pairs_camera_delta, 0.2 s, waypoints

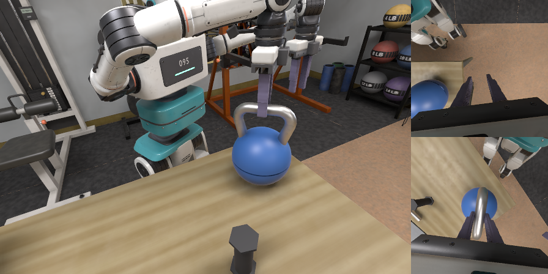R 159 -76 575, 8 82 56, 41 -54 73, 30. L 340 -186 782, 8 83 56, 85 -35 40, 43. Base. Camera 506, -9 -83 -55

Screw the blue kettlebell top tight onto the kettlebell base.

R: position x=-1 y=-4 z=-4 rotation rx=+2.0 ry=+21.0 rz=+14.2 grip=-29 | L: position x=-1 y=-1 z=+0 | base forward=+0 left=+0 turn_left=+0.0
